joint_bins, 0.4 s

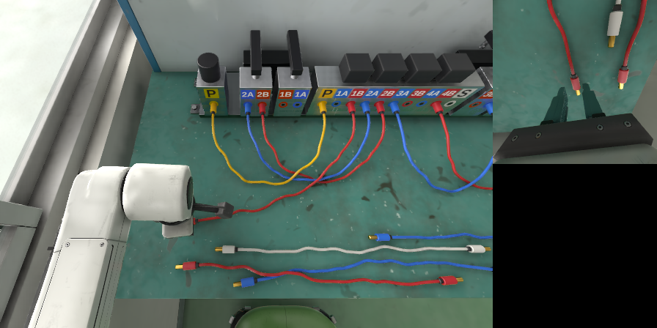R joints -110 68 99 108 -59 -90 -97, 570 337 50, -2 14 -99, -99 -13 0, 30. Torso joints 587. Base. Head 0 67. Camera 500 195 543, 39 0 -92, 0 -100 0

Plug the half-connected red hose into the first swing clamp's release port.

126 123 132 126 134 131 128 82 128 128 128 128 128 128
